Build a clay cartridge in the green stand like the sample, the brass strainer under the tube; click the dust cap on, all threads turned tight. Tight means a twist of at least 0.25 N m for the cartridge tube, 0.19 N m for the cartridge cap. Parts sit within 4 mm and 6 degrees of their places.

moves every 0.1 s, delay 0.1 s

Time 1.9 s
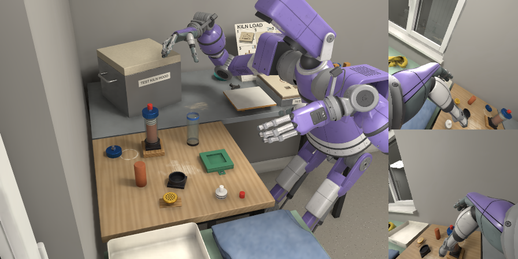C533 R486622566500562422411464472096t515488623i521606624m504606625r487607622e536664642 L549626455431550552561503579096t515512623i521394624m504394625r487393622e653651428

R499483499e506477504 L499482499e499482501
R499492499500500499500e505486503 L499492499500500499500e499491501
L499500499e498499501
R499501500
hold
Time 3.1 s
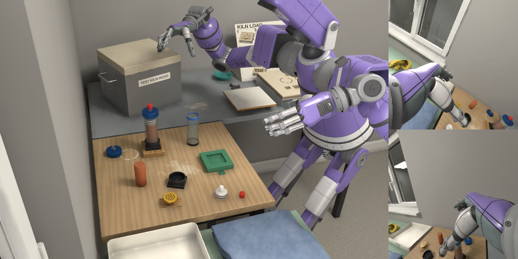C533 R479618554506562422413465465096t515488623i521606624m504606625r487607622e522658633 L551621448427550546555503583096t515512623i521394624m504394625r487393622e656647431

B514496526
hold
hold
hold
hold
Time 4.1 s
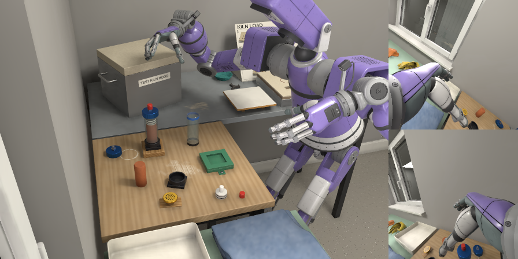C533 R474618544512562422416465459096t515488623i521606624m504606625r487607622e515658628 L552622443424550542550503587096t515512623i521394624m504394625r487393622e658646432

hold
R500500500
Li499500500m500508500r500503501
Li497500500m500530494r500525500
Li495500500m501552474r501555484
Li495500500m502550454r502558458
Lm502528458r502535447
Lr501509466
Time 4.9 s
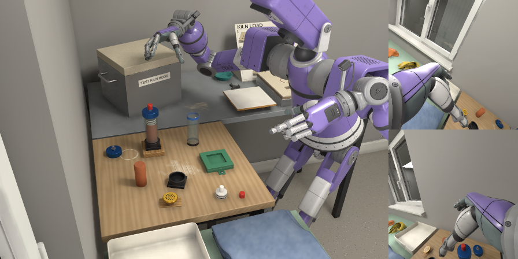C533 R474618544512562422416465459096t515488623i521606624m504606625r487607622e515658628 L552622443424550542550503587073t515512623i516395624m505453588r489456592e658646432

Lr501501486
Lr501501496
hold
hold
hold
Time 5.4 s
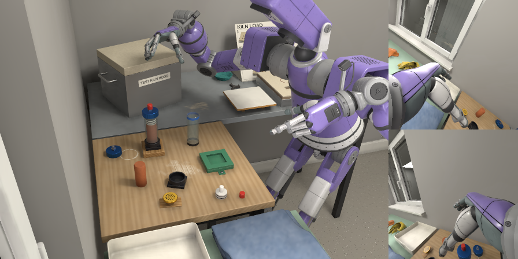C533 R474618544512562422416465459096t515488623i521606624m504606625r487607622e515658628 L552622443424550542550503587072t515512623i515395624m506457575r490460567e658646432

L492507505499503499500t500495502i500510502
L484514509497506498500t500490502
L481517510496507498500t500492501i500508501
L483514509497507498500t500495500i500505500
L484514509497507498500t500497500e502467497
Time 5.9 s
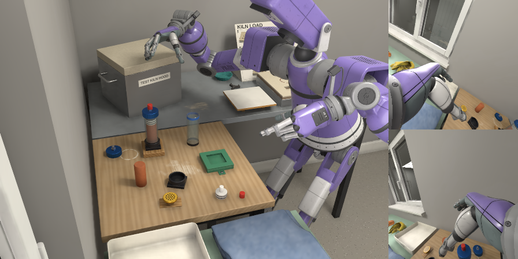C533 R474618544512562422416465459096t515488623i521606624m504606625r487607622e515658628 L545628447430554546558505581057t515503625i515406626m506457575r490460567e659638430

L485514508498506498500t500496500e495481495
L480518510497507498500t500493501i500507501m500500499r500500499e475517489
L471526516495511497500t500499500i500500499m500500499e453545486
L463533521494514496500t500497500i500503500e441549489
L461535523494515495500t500501499i500496499m500500501e445540494
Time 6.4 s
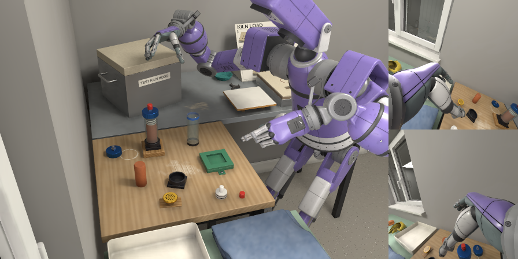C533 R474618544511562423416465459096t515488623i521606624m504606625r487607622e515658628 L533639454441561553571507570050t515498625i515410625m506457574r490460566e644646426

L462535523493515495500
L464534522493514496500
L464535521494514496500i500499500
L464535520494513496500
L464535521494513496500
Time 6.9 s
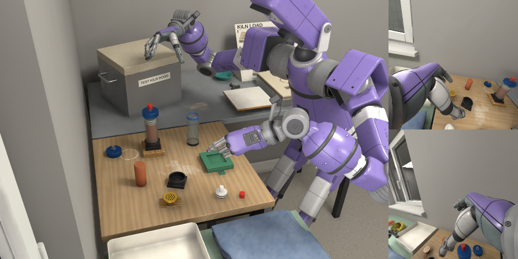C533 R474618544512562423416465459096t515488623i521606624m504606625r487607622e515658628 L514658465462572558587507548052t515498624i515407625m506457575r490460566e619660427

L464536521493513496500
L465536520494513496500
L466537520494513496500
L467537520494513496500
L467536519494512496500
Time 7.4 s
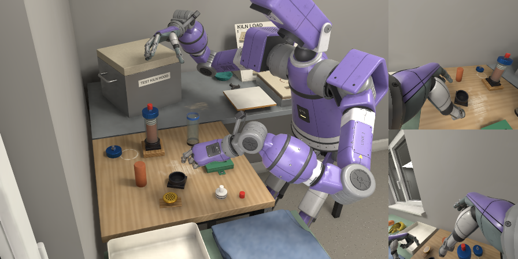C533 R474618544512562423416465459096t515488623i521606624m504606625r487607622e515658628 L497678476482580557597504524052t515498624i515407625m506457575r490460566e598666435

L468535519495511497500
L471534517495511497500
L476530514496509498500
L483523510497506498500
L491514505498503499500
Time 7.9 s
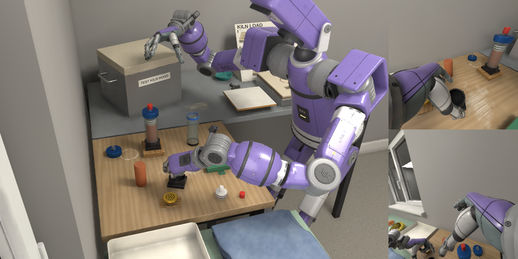C533 R474618544512562423416465459096t515488623i521606624m504606625r487607622e515658628 L484694484496585552600500507052t515498624i515407625m506457575r490460566e582668444

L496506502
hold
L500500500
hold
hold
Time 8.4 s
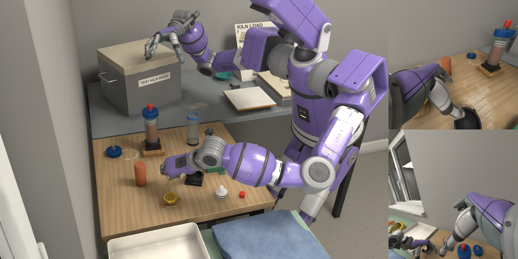C533 R474618544512562422416465459096t515488623i521606624m504606625r487607622e515658628 L483696485497586552600500506052t515498624i515407625m506457575r490460566e581668445

L510496502
L521492505499501500500e515499488
L531490507e522499485
L533493508499501500500
L525502506
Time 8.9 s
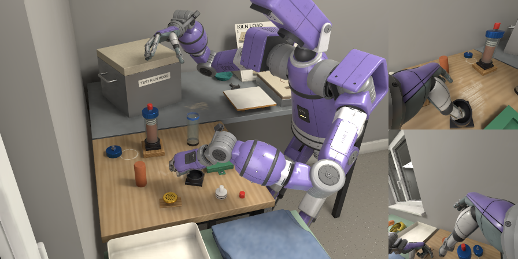C533 R474618544512562422416465459096t515488623i521606624m504606625r487607622e515658628 L494692487497586550600500505052t515498624i515407625m506457575r490460566e589668440

L513512503
L504511501
hold
hold
hold
L501506500t500496501i500505501m500500499
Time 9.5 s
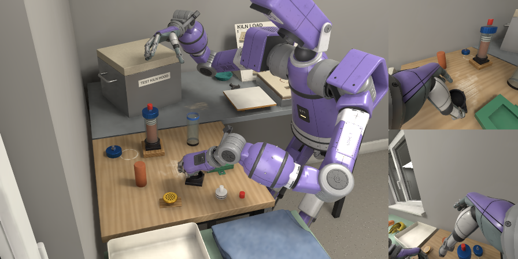C533 R474618544512562422416465459096t515488623i521606624m504606625r487607622e515658628 L497696488498586550600500505052t515498624i515407625m506457575r490460566e592670440

L503513500t500491501i500509501m500500498r500499499
L503516500t500497500i500503500m500500499r499500500
L501513500t500494500i500505500m500500499r500500499
L500508501t500503500i500497500m500500501r500500501
L500504501
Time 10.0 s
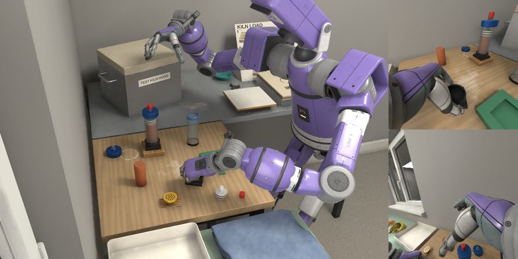C533 R474618544512562422416465459096t515488623i521606624m504606625r487607622e515658628 L498702488498586550600500505041t515492625i515414626m506456573r490460565e594672441

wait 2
Li500501500
Lt500498500i500503500
hold
Li500503500
Lt500498500i500503500
Li500503500
Lt500498500i500504500
Li500504500
Lt500498500i500504500
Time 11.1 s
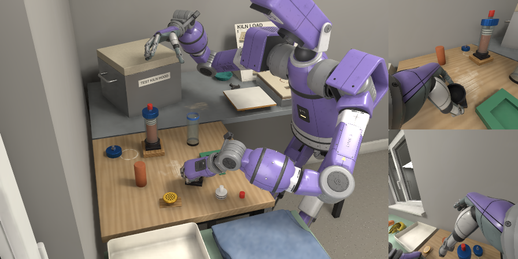C533 R474618544512562422416465459096t515488623i521606624m504606625r487607622e515658628 L498702488498586550600500505040t515492625i515418626m506456574r490460566e594673441

Lt500498500i500498500
hold
Li500504499
Lt500493500i501512499m500500498r500500498
Lt501486499i502518498m500500497r500500497
L500498500t501483498i502516498m500500497r500500497
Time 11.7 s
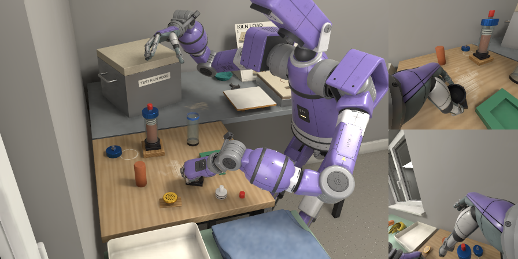C533 R474618544512562422416465459096t515488623i521606624m504606625r487607622e515658628 L498702488498586550600500505036t515490625i515422625m506456573r490460565e594673441

L501490501t501481497i501517497m500500497r500500497
L502480503500499500500m500500497r500500497
L509473510500495500500t501482498m500500497r500500497
L516471519499490500500m500500497r500500497
L522478527499486500500
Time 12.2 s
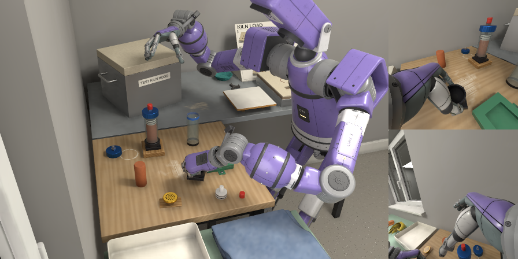C533 R474618544512562422416465459096t515488623i521606624m504606625r487607622e515658628 L500694491495586550600500509035t515489624i515422625m506456568r490460560e594671439

L525486531500484500500m500500497r500499497
L527493533501483499500
L526496532500483500500m500500497
L525503532500484500500m500499498r500499499e496519520
L522510528500486500500e498519521
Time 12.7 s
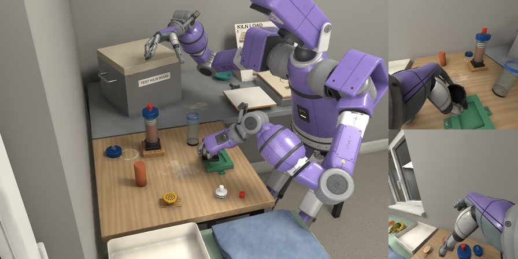C533 R474618544512562422416465459096t515488623i521606624m504606625r487607622e515658628 L513688507481587546593501538035t515489624i515422625m506456564r490459557e595679446

L515515518500491499500e502516516
L507516508500496499500e505511509
L502511502e505504502
hold
L500500500500500500500
